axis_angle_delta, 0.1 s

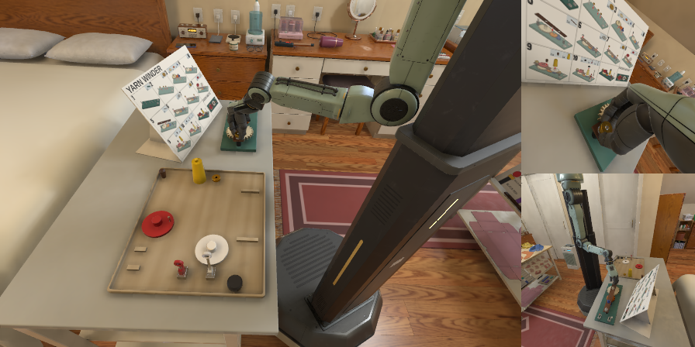R 434 230 76, 0 0 -100, 100 5 0, 18, tips 17 36 148, 30 74 150, 8 72 149, -13 52 67. Base. Camera -282 526 630, 62 -35 -70, -45 -89 5

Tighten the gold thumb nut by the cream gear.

position: 0.2 0.4 0.0; rotation: 0.00 0.00 -1.00 12.5; gripper: 0.2; thumb: 0.8 2.5 -0.8; index: -0.2 -1.1 -0.4; middle: 0.0 -0.8 -0.3; ring: 0.0 0.0 0.0
base: 0.0 0.0 0.0
